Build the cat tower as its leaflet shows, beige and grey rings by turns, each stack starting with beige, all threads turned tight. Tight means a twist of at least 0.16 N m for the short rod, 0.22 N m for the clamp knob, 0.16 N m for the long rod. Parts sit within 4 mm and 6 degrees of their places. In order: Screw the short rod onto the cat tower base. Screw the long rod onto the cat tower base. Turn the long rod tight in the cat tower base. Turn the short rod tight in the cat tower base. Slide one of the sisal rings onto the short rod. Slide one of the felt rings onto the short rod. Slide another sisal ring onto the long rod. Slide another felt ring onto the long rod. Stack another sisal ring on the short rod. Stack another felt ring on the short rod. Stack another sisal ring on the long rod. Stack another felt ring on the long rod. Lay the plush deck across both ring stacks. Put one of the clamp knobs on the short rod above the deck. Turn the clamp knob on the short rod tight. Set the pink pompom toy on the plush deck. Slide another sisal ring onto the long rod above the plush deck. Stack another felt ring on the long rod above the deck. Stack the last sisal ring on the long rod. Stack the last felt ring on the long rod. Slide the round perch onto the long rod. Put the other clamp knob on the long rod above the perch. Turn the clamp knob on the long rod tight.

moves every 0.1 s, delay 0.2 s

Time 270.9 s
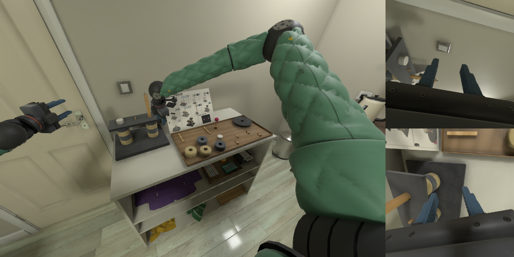C535 R457601418487595529567530432048e576499377 L360560385506500600500400500044e312580214 E478534

R555508506510481497500e560534493
R556509509510481497500e560536489
R556511513510481497500e557534485
R554511516511481497500e553538483
R552512517512482496500
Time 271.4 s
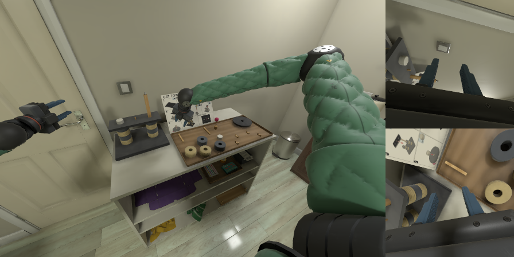C535 R489606423477589541588536471048e618518370 L360560385506500600500400500044e311580214 E478534

R551513520512483495500
R549514523512483495500e540534479
R549515526512483495500e536534479
R548516528513484495500e529523480
R545515529513485495500
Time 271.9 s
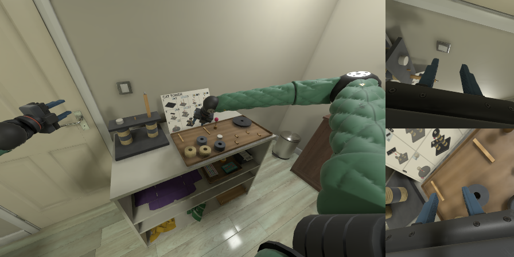C535 R513613433470582549595531505048e639533360 L359560385506500600500400500044e311580214 E478534

R545516529513485495500e521524483
R544515529513485494500
R544516529513485494500
R543515529513484495500
R544517529513484495500
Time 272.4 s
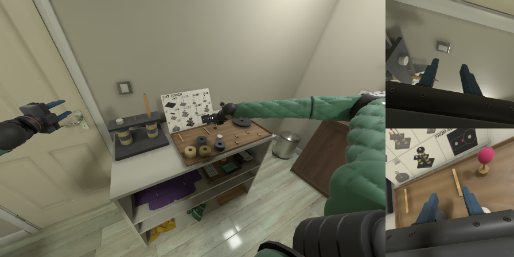C535 R536622449463573558591516538048e655545347 L359560386506500600500400500044e311580214 E478534

R536522525511487495500
R523530520508492497500
R509529513505496498500
R502524507502498499500
R499513502
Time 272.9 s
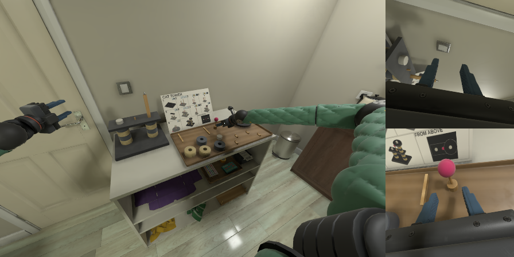C535 R554635463454565561581501559048e659551343 L359560386506500600500400500044e310580214 E478534

hold
hold
hold
R499498499
hold
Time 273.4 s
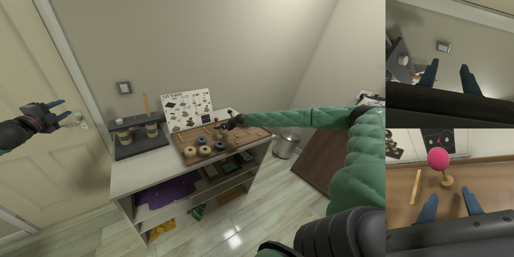C535 R554641464454564561580500560048e657553345 L359560385506500600500400500044e311580214 E478534

hold
R498498499
R496498498
hold
R498499498
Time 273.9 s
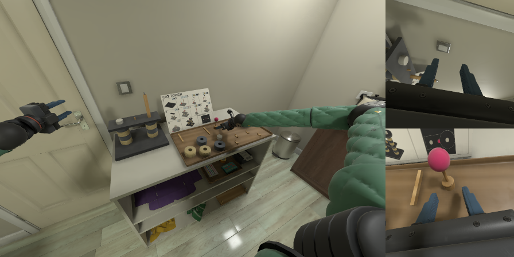C535 R553641464454564561580500560048e657553345 L359560386506500600500400500044e311580214 E478534

hold
hold
R497501504
R493504509
R488509514
R487511517
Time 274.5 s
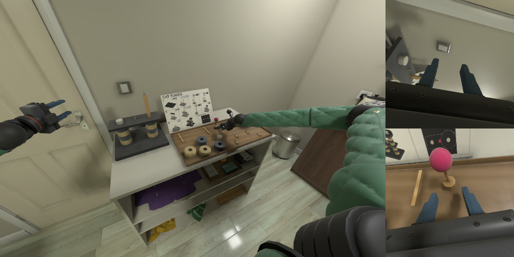C535 R552642466454564561580500560048e655553348 L359560386506500600500400500044e310580214 E478534

R488508514
R492504509
R497500503
hold
hold
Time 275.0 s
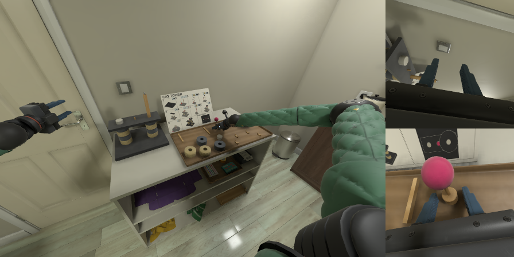C535 R547646473454564561580500560048e649554354 L359560385506500600500400500044e311580213 E478534

R499499499500500500460
R499499499500500500460
R499499499500500500460
R500499498500500500473
R500497498
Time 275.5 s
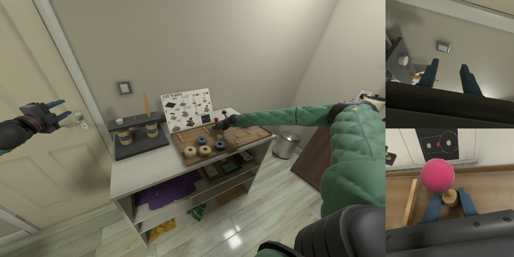C535 R547647473454564561580500560027e648555354 L359560386506500600500400500044e311580214 E478534

R500490498
R498481498e496490503
R490470494e496488503
R480462489e496489503
R467466482500501500500e492494507
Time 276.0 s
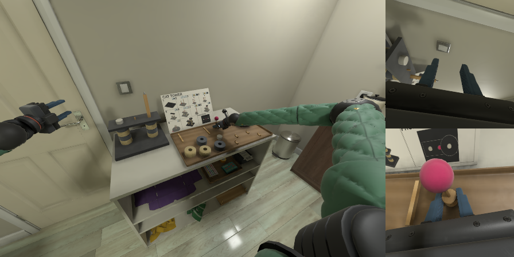C535 R547643473454564561580500560027e649553353 L359560385506500600500400500044e311580214 E478534

R457475478e486498513
R453481476e484501515
R453482476e481501517
R453482476e479499518
R453481476500501500500e477498519
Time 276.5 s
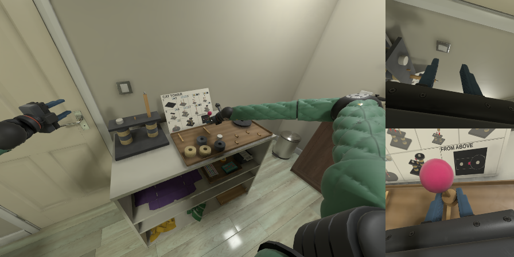C535 R527628463455564562581500559027e646550356 L359560386506500600500400500044e311580214 E478534

R452481476e474497521
R453481476e472496521
R453481475e469495522
R453482475e468497522
R453480476e466494522
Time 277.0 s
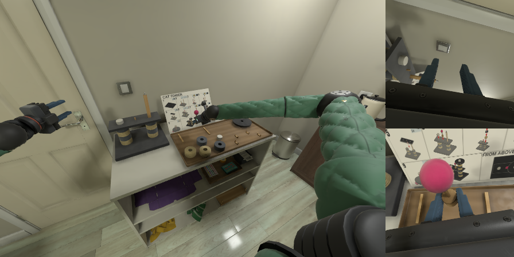C535 R504620452455564562581500558027e638549363 L359560385506500600500400500044e311580214 E478534

R454482476500501500500e464494522
R453481476e461493522
R452480477e458492522
R452481478e457494521
R452481479e454493520
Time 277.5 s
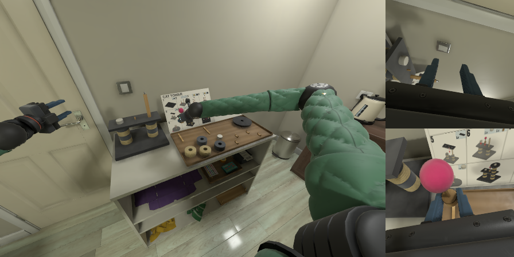C535 R477609439456564562582500557027e619544375 L359560385506500600500400500044e311580214 E478534

R453482481500501500500e452492519
R453482483e449493518
R451481484e448492516
R450482487e446492514
R450482493501501500500e446492512
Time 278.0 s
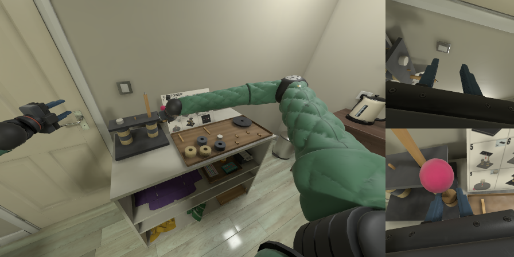C535 R453601430457565563582500557027e601540382 L360561385506500600500400500044e311580214 E478534

R450482498e446493510
R451484503e446496508
R455488507e449499506
R463494511e457502504
R471499515
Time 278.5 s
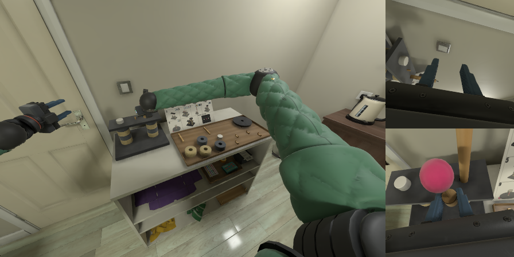C535 R423592428458565563583499556027e569533388 L360560385506500600500400500044e312580214 E478534

R480503516
R486505515
R490507515
R491507514
R493505511e482508501
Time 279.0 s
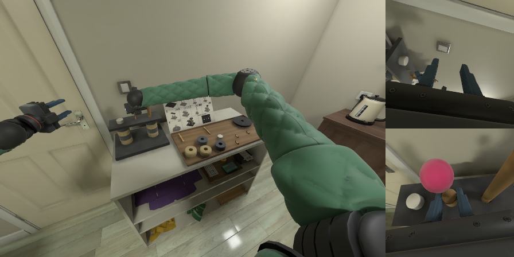C535 R411593435458565563583499556027e559535389 L360560385506500600500400500044e312580214 E478534

R495504508e483507501
R498501505e489505500
hold
R502498500
hold
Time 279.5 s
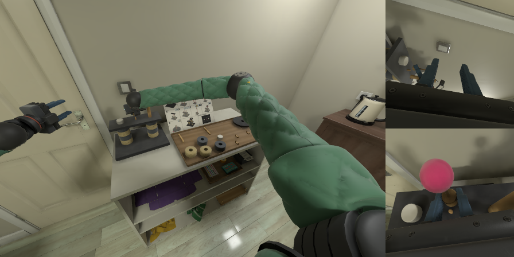C535 R407597440457564564583499556027e554538389 L360560385506500600500400500044e312580214 E478534

hold
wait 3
R502499499
R504499499
hold
R503498499
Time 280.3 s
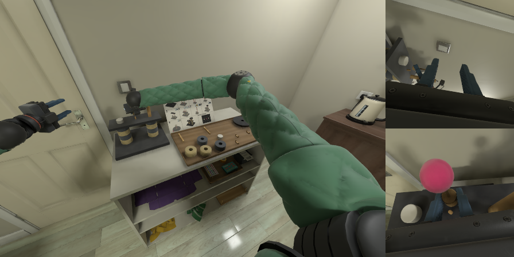C535 R407596441457564564583500556027e554537389 L360560385506500600500400500044e312579214 E478534

hold
hold
R502498494
R503499488
R503499486
R503499488
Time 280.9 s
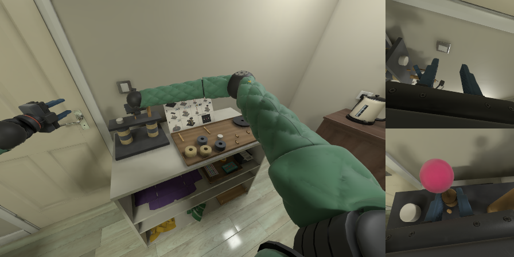C535 R408596439457564564583499556027e556537389 L360560385506500600500400500044e312579214 E478534

R502501492
R502504497
R501507499
R501509499
R502509499
